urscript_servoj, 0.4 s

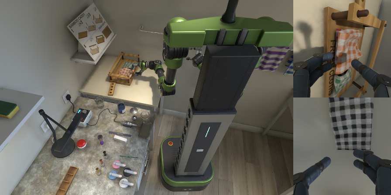R joints -47 -6 127 -38 -95 50, 502 -53 290, 96 -26 -11, 11 -3 99, 45, tips 0 -32 145, 12 31 147, -12 30 147. L joints 8 3 84 -87 -66 -89, 534 482 89, 19 69 -70, 19 67 72, 37, tips 0 27 145, 12 -26 146, -12 -26 147. Torso joints 678. Base. Camera -855 403 1219, 68 -2 -73, -2 -100 0
servoj([-0.8123, -0.1108, 2.2158, -0.6625, -1.6589, 0.8654]) # right
rq_move(164) # right
set_thumb([0.000, -0.032, 0.145]) # right
set_index([0.012, 0.031, 0.147]) # right
set_middle([-0.012, 0.030, 0.147]) # right
servoj([0.1483, 0.0595, 1.4655, -1.5142, -1.1485, -1.5498]) # left
rq_move(181) # left
set_thumb([0.000, 0.027, 0.145]) # left
set_index([0.012, -0.026, 0.146]) # left
set_middle([-0.012, -0.026, 0.147]) # left
set_torso([0.678])
set_base([0.000, 0.000, 0.0000])

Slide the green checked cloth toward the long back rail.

servoj([-0.8115, -0.1102, 2.2151, -0.6620, -1.6589, 0.8644]) # right
rq_move(163) # right
set_thumb([0.000, -0.031, 0.145]) # right
set_index([0.012, 0.030, 0.147]) # right
set_middle([-0.012, 0.031, 0.147]) # right
servoj([0.0535, 0.1293, 1.4233, -1.5022, -1.2461, -1.5740]) # left
rq_move(167) # left
set_thumb([0.000, 0.030, 0.145]) # left
set_index([0.012, -0.029, 0.146]) # left
set_middle([-0.012, -0.030, 0.147]) # left
set_base([0.000, 0.000, -0.0002])
